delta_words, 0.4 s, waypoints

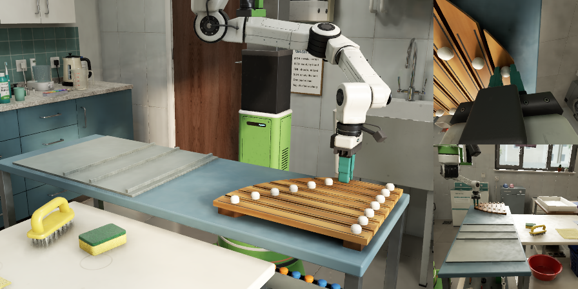R 360 425 1208, 0 100 0, 55 0 84, 21. Base. Camera 470, 0 27 96, 100 0 0

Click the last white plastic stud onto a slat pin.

R up 2 tipright 1 open 12 B500501500
